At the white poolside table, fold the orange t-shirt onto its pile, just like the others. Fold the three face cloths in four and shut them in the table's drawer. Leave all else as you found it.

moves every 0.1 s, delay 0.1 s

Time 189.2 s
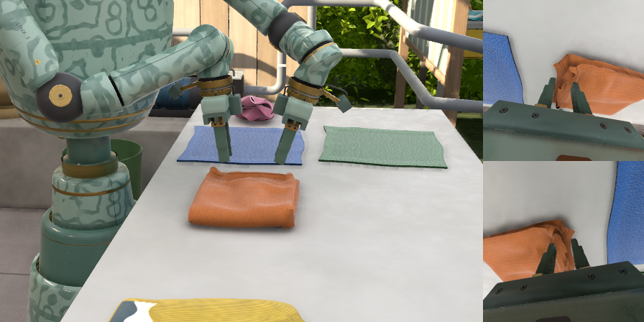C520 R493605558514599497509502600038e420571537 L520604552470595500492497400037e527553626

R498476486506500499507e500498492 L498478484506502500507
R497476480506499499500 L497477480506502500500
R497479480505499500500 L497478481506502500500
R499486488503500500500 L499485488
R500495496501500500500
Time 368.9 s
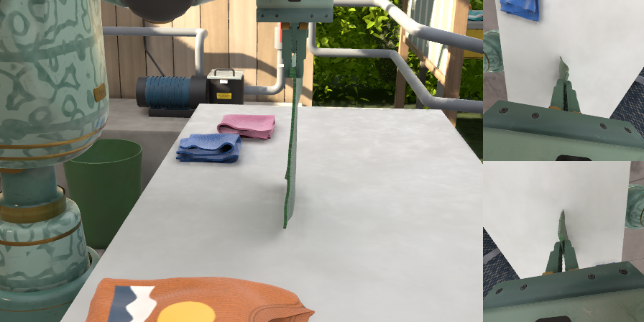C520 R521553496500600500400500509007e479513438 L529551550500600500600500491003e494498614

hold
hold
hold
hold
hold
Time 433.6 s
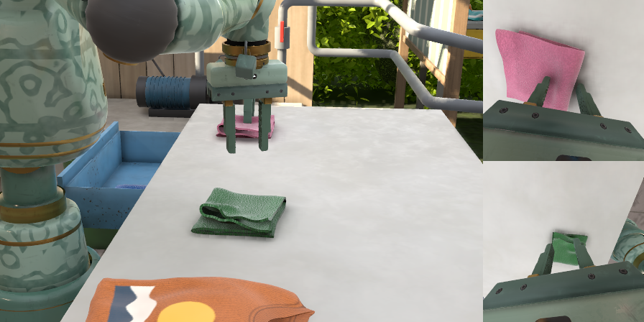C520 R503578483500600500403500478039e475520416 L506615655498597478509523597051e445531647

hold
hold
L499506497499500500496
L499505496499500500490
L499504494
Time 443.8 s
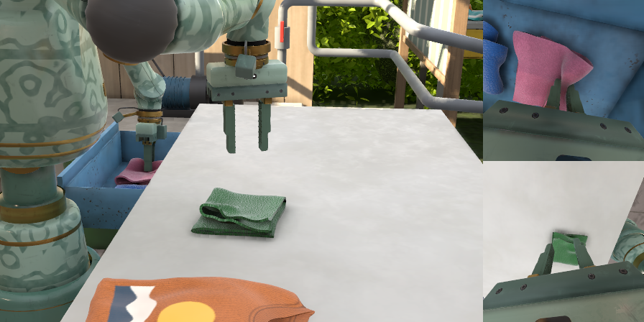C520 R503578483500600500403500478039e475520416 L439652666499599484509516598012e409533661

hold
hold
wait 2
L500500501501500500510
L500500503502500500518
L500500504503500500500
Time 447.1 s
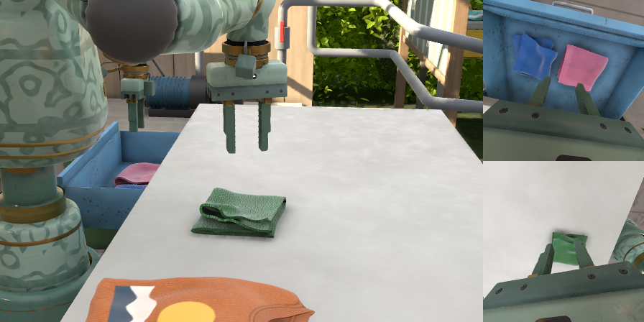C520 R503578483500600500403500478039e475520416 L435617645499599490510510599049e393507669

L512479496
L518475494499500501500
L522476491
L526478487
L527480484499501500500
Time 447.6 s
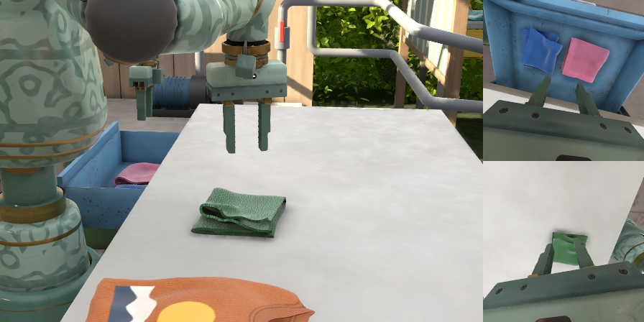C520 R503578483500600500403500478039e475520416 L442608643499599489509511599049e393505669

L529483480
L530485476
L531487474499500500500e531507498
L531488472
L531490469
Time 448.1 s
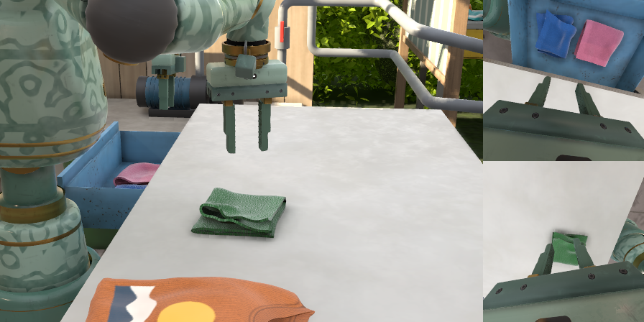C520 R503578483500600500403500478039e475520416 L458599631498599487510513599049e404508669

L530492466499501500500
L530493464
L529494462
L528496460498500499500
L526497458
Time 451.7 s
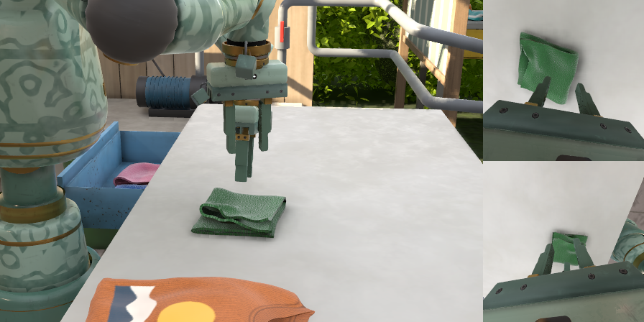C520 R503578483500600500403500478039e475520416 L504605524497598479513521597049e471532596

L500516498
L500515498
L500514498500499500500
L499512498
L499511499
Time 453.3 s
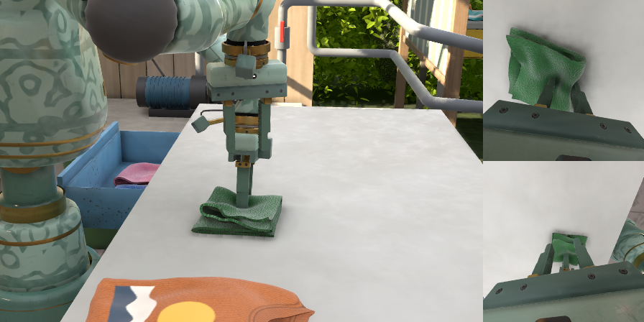C520 R503578483500600500403500478039e475520416 L504616521497598479512521597032e467538589

L499502497501500500493
L499501496
L499502496500500500490
L499502496
L498502497500500500492
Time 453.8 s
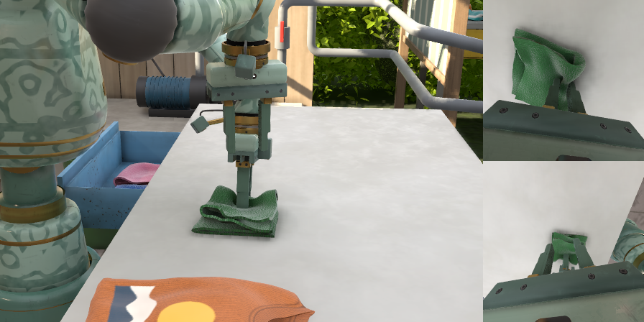C520 R503578483500600500403500478039e475520416 L504615519497598479513521597016e468537587

L498502498501500500492
L499503499501500500493
L499503499500500500493
L499502500500500500493
hold
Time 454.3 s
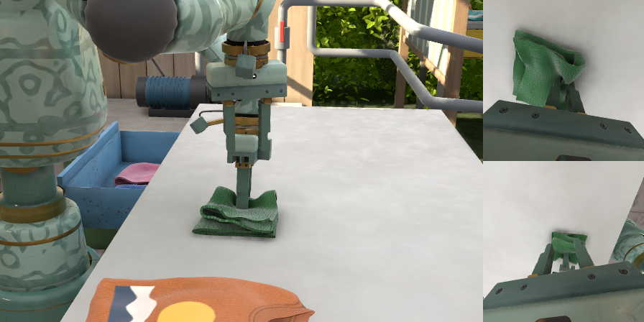C520 R503578483500600500403500478039e475520416 L504615518498598479513521597014e468537586

hold
L499492500
L499481501
L500474504
L500472507
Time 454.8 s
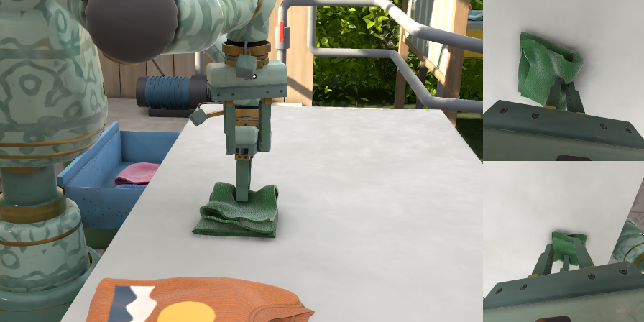C520 R503579483500600500403500478039e475520416 L504610518498598480513521597013e469535588

L500472512501499500500
L499473517
L499475522
L499477526
L498480530
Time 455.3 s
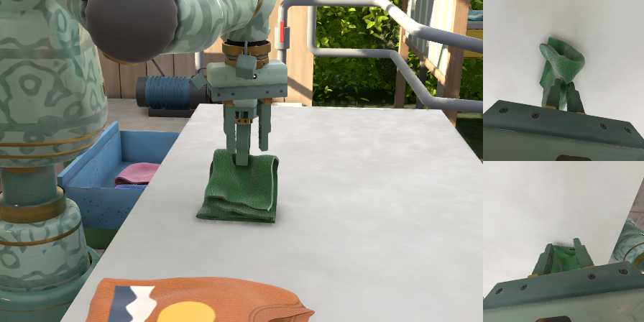C520 R503578483500600500403500478039e475520416 L503596526498598480512520597013e472527599

L496483532501500501500
L496485534
L496487536501500500500
L495489538
L493491538501500500500
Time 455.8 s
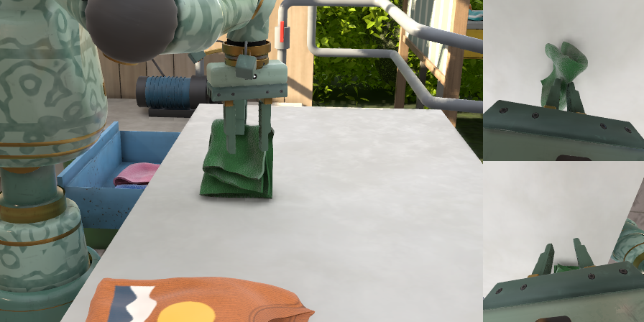C520 R503578483500600500403500478039e475520416 L501588544498598481511519598013e471521616

L493492539
L492493540501500500500
L491495541
L489495541501500501500
L488496541501500501500
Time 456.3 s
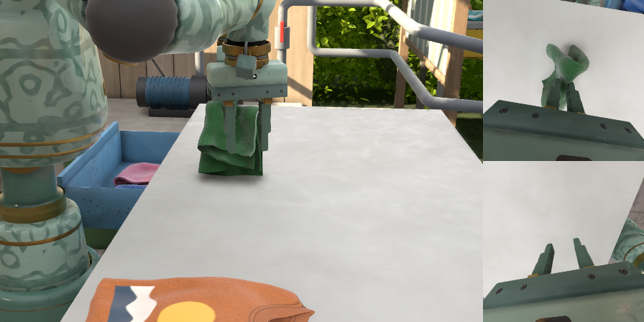C520 R503578483500600500403500478039e475520416 L497584565499598482511518598013e463517635

L488496541502500500500
L487497542
L486497542
L484498541
L483498541501500500500
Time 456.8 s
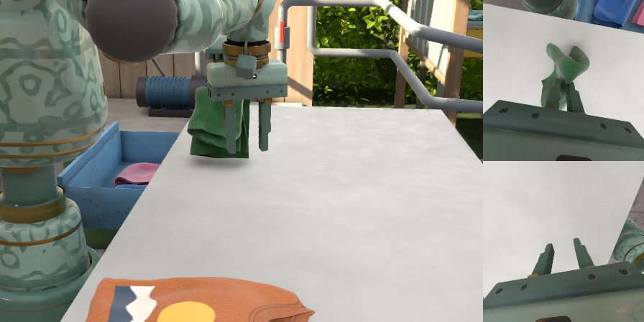C520 R503578483500600500403500478039e475520416 L490583587499599483511517598013e449514651

L482499540
L481499540502499500500
L479499539
L478499539
L477499537501500501500
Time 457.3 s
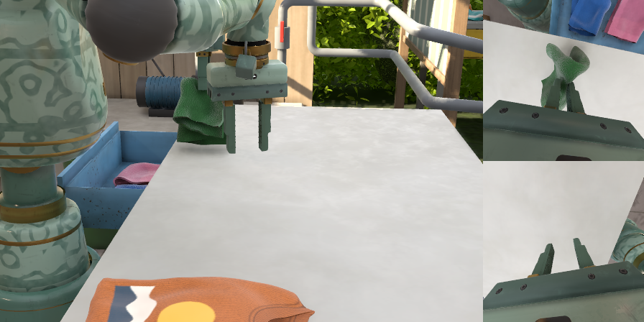C520 R503578483500600500403500478039e475520416 L479582609499599485510515598013e430510663

L476499536
L475499535
L475499534501500500500
L473500533
L472501531501500500500
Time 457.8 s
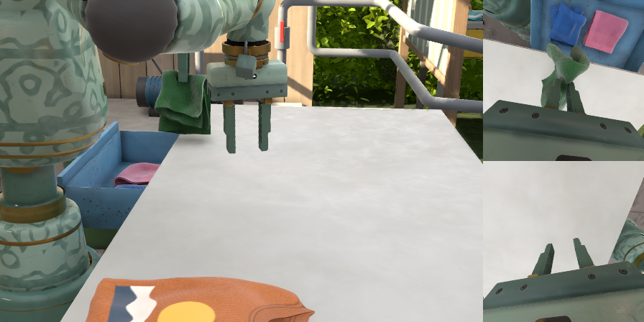C520 R503578483500600500403500478039e475520416 L466582627499599486510514598013e409506669

L471501529
L471502527501499501500
L470504525
L470505523501500500500
L470509520502500500500
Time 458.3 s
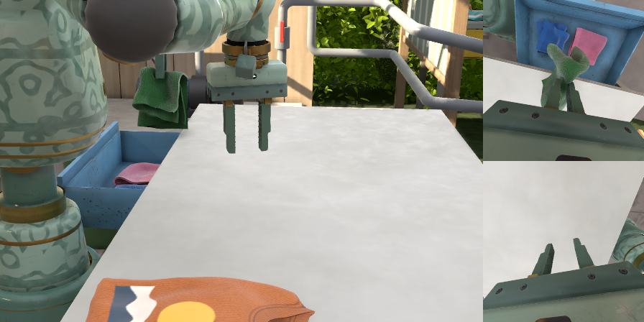C520 R503578483500600500403500478039e475520416 L451583642499599487509513599013e390500669

L471513517
L474519512
L479524508
L485527504
L491529501
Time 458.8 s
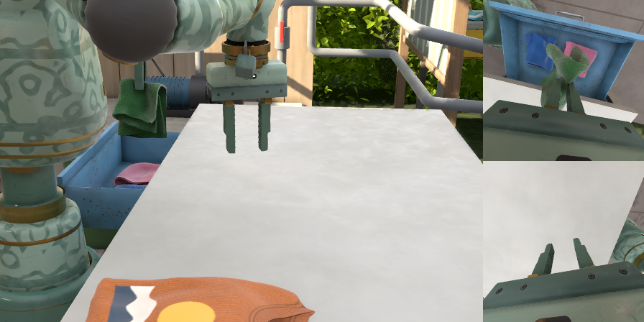C520 R503578483500600500403500478039e475520416 L437593649499599488509512599013e380496668

L495529498501500500500
L498528497
L500527497
L501524497
L501515498
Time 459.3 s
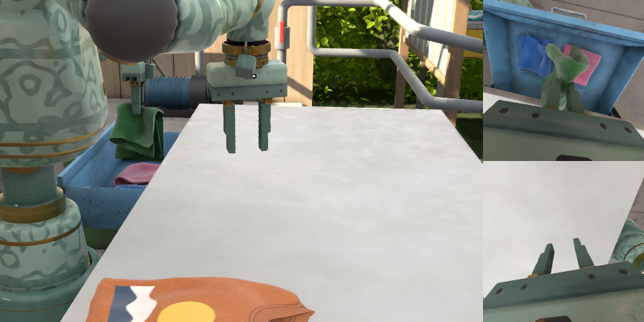C520 R503578483500600500403500478039e475520416 L435609648498599489509511599013e387502669

hold
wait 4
L500499500
hold
L500499500
hold
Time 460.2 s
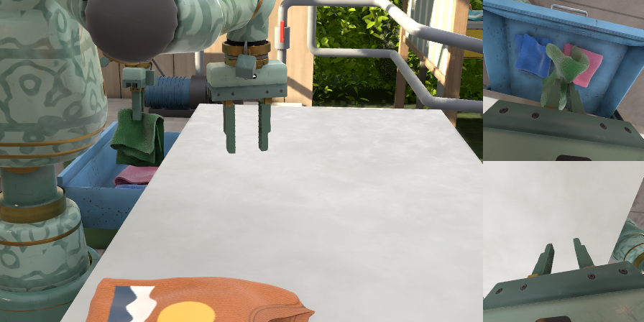C520 R503578483500600500403500478039e475520416 L436611648499599489510511599013e389504669

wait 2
L500507497498499500500
L500514494495499500500
L500517494494500500500
L500515497494500500500
L500514499494500501500
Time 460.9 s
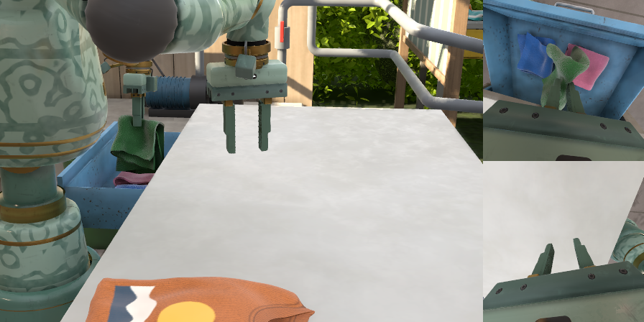C520 R503578483500600500403500478039e475520416 L436616646499599484509516598013e392506669

L500514501494500501500e513506500
L500513503495500501500
L502511505496500500500
L500511507497500500500
L501510510498500500500
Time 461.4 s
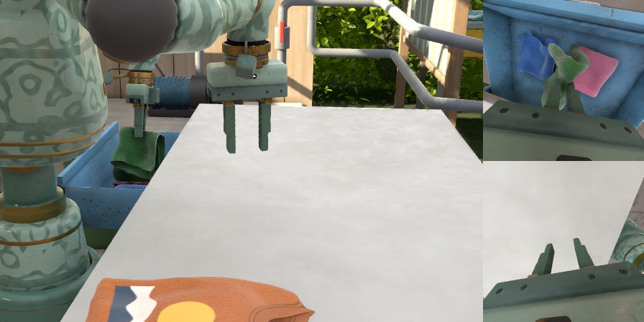C520 R503578483500600500403500478039e475520416 L436623647498597475509526596013e398510669

L502509513498500500500
L502509515498500500500
L501509516
L500510516499500500500
L501511515
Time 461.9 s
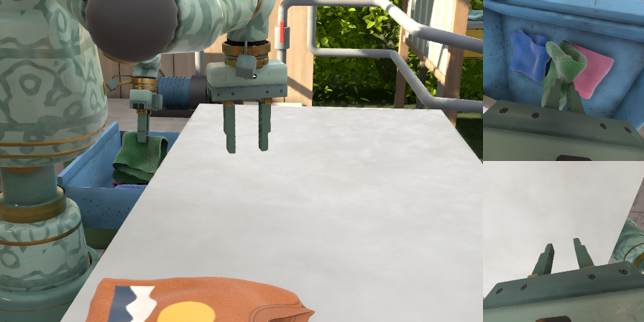C520 R503578483500600500403500478039e475520416 L437628654498596471509529595013e401514669

L501512514501500500500
L501513513
L501513513502500500500
L501514512502500500500
L501514510502500500500
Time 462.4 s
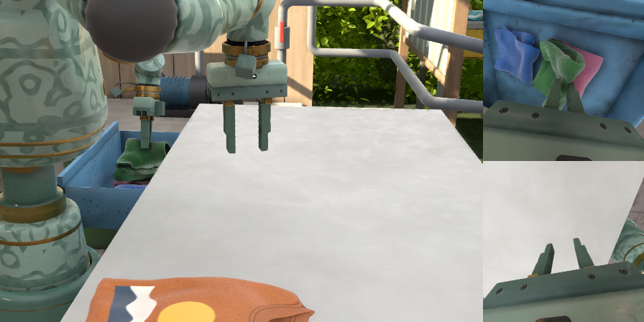C520 R503578483500600500403500478039e475520416 L438635662498596472509528596013e405519667

L500514509503500500500
L500513507503500499500
L500512506503500499500
L501512505503499500500
L500513505504500500500
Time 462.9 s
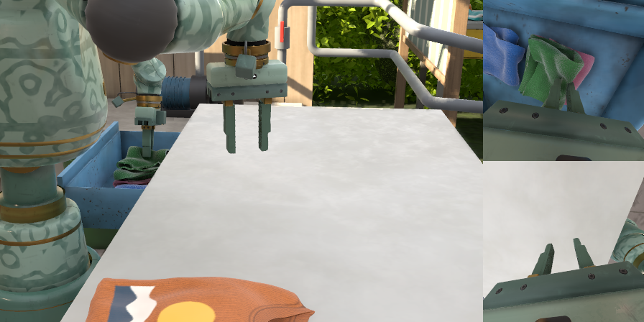C520 R503578483500600500403500478039e475520416 L438642666498597476509524597013e408525665

L500512503504500499500
L499507502
L499502500501500500500
L500500500
hold
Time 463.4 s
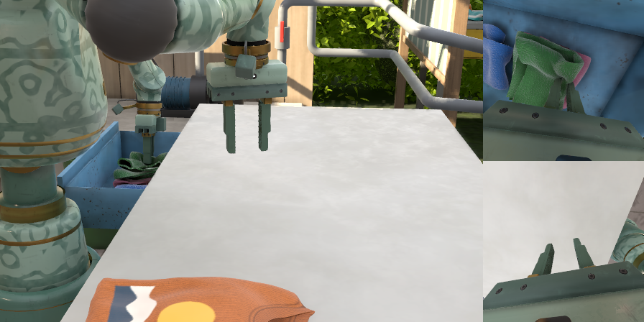C520 R503578483500600500403500478039e475520416 L438647668499598481509519598013e410528663

hold
L500500502
L500500505
L500500506
L501500507
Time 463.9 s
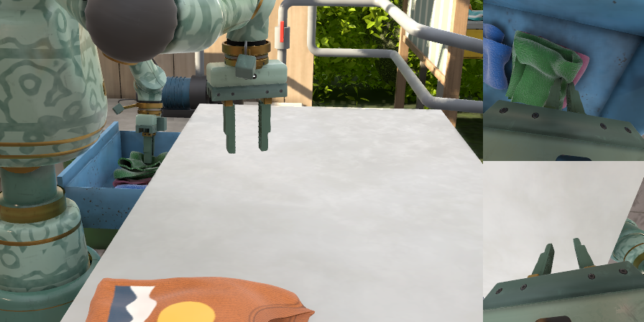C520 R503578483500600500403500478039e475520416 L438647669498598481509519598013e410529663

L501499506
L500499506
L500500506
L500500506
L500500504
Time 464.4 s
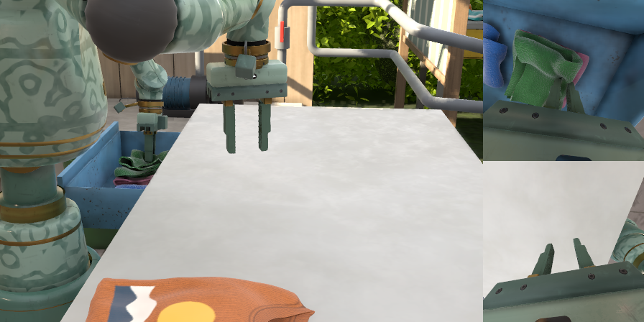C520 R503578483500600500403500478039e475520416 L439647672498598481509519598013e410530663

hold
hold
hold
hold
hold
L500500501502500500510
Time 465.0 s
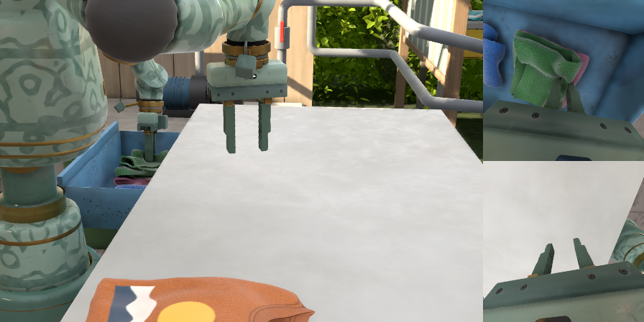C520 R503578483500600500403500478039e475520416 L439647672498598481509519598013e410530662

L500499502503500500517
L501499502503500500500
L500499503504500499510
L500499503504500499500
L500498503504500499510e504493503
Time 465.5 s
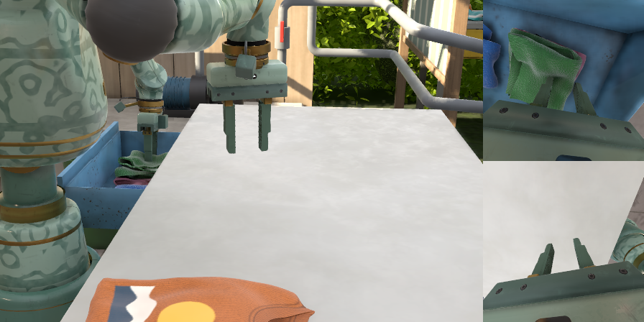C520 R503578483500600500403500478039e475520416 L439646674499599486509514599040e410528663

L500498504505500500500e505493502
L501497504505500500500
L500492502
L499486500501500500500
L499481498
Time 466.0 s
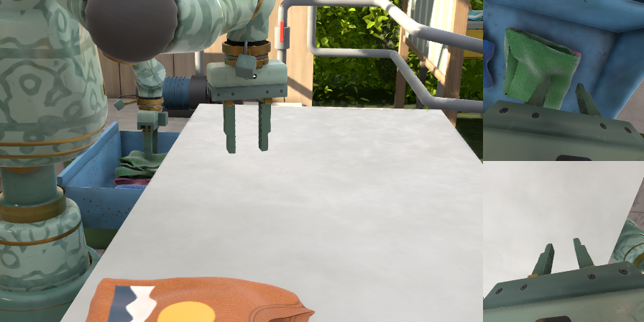C520 R503578483500600500403500478039e475520416 L439644675499600493509507599050e411525664

L499479496
L498478494
L497478492
L496478490
L496479488500500500500
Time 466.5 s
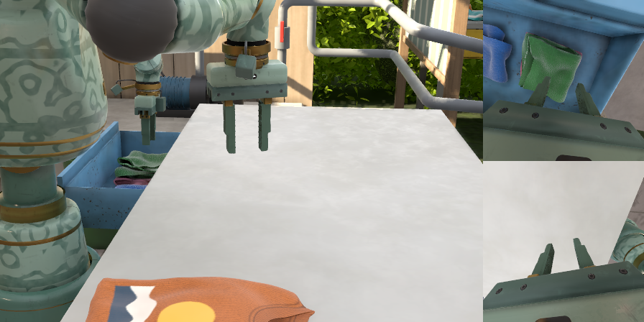C520 R503578483500600500403500478039e475520416 L438633672499600493509507599050e405515668

L495480486
L494482485
L494484485
L494486485500500500500
L495488486
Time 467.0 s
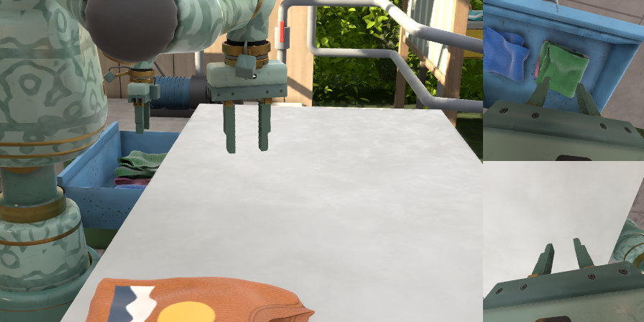C520 R503578483500600500403500478039e475520416 L435623665499600493509507599050e397508669

L496490488
L497494492
hold
hold
hold
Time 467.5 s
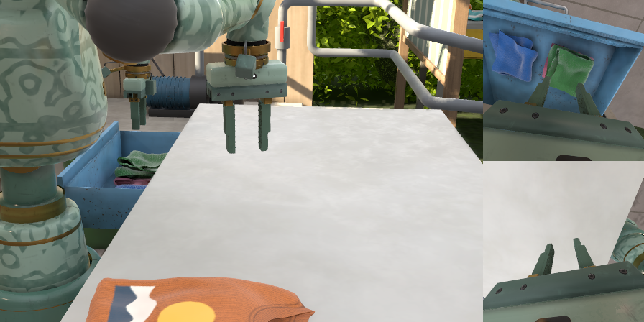C520 R503578483500600500403500478039e475520416 L434620660499600493509507599050e393506669

hold
hold
L499500500
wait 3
L496504501
L493509502501500501500
L491512502
L491514502501500501500
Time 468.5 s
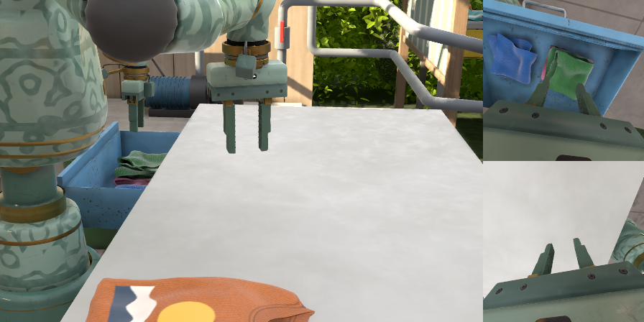C520 R503578483500600500403500478039e475520416 L432622661499600493509507599050e393506669

L491516502502500502500
L491517502502500502497
L491518502502500502500
L492518501501500502500
L493519501501500502500
